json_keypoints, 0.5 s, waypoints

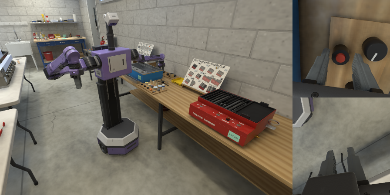R 335 -458 316, 0 0 -100, 82 -58 0, 24. L -17 809 42, 1 0 -100, 20 98 1, 42. Base. Camera 1324 -786 710, -64 62 -46, 70 72 -1
{"right": {"points": [334.5, -458.3, 435.5, 317.1, -445.7, 315.5, 352.9, -471.1, 315.6]}, "left": {"points": [-17.9, 808.7, 162.1, -10.6, 839.5, 42.3, -22.9, 778.8, 41.9]}, "base": [0.0, 0.0, 0.000]}

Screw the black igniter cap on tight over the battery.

{"right": {"points": [334.6, -459.3, 435.2, 317.1, -446.5, 315.1, 352.9, -471.9, 315.2]}, "left": {"points": [-17.8, 807.9, 150.3, -10.6, 839.2, 30.6, -22.9, 778.5, 30.0]}, "base": [-0.1, 0.0, 0.000]}
